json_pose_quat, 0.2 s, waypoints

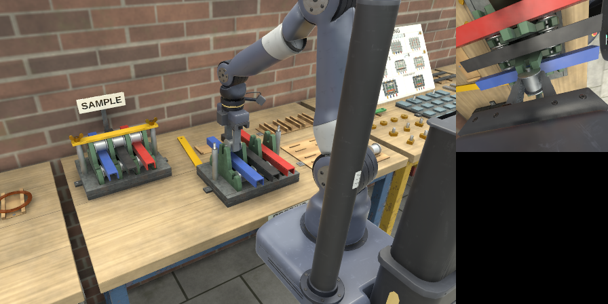R 415 85 136, 0 0 -100, -100 0 0, 33. Base. Camera -374 558 633, 75 -44 -50, -50 -86 0
{"arm": {"position": [0.415, 0.085, 0.136], "rotation": [0.002, -0.705, 0.709, 0.000], "gripper": 0.033}, "base": [0.000, 0.000, 0.000]}

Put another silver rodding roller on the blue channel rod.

{"arm": {"position": [0.415, 0.085, 0.115], "gripper": 0.000}}
